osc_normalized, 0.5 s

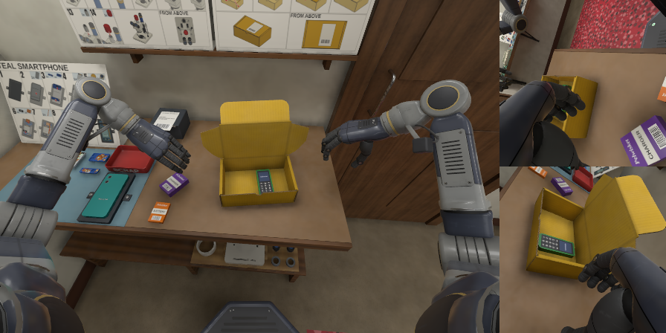R 488 -251 165, 2 5 -100, 36 93 6, 60, tips 15 9 124, 21 84 126, 4 84 125, -13 85 122, -28 87 109. L 513 236 128, 27 -20 -94, 60 80 0, 78, tips 15 0 125, 21 -94 125, 4 -93 125, -12 -94 121, -28 -95 107. Base. Head 0 50. Camera 111 0 585, 64 0 -77, 0 -100 0

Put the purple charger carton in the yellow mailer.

[0.001, 0.002, 0.000, 0.000, 0.000, 0.000, -0.24, 0.000, 0.000, 0.000, 0.000, 0.000, 0.000, 0.000, 0.000, 0.000, 0.000, 0.000, 0.000, 0.000, 0.000, 0.000, 0.013, 0.125, -0.100, -0.010, -0.016, -0.090, -0.62, 0.000, 0.000, 0.000, 0.000, 0.000, 0.000, 0.000, 0.000, 0.000, 0.000, 0.000, 0.000, 0.000, 0.000, 0.000, 0.000, 0.000, 0.000, 0.000, 0.000]
